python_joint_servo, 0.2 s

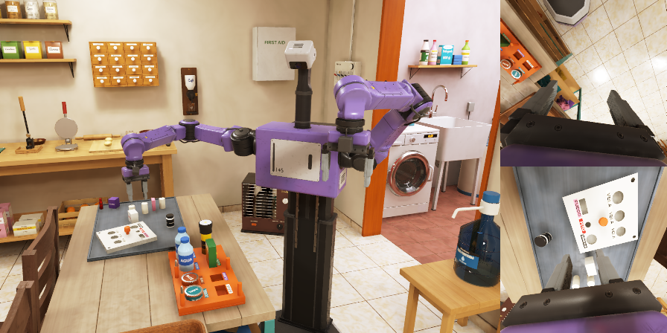R joints 67 101 112 101 60 108 -89, 381 -559 993, 0 0 -100, 82 -57 0, 46. L joints 152 33 38 79 -4 -115 62, 519 273 1231, 0 0 -100, 0 100 0, 94. Torso joints 767. Base. Camera 1445 456 1534, -86 -42 -29, -44 90 0
right.servo_j([1.175, 1.769, 1.959, 1.771, 1.042, 1.890, -1.554])
right.gripper.move(0.046)
left.servo_j([2.659, 0.580, 0.659, 1.387, -0.066, -2.010, 1.083])
left.gripper.move(0.094)
torso.move(0.767)
base.move(0.000, 0.000, 0.000)

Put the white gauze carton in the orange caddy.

right.servo_j([1.176, 1.854, 1.874, 1.673, 1.114, 1.791, -1.745])
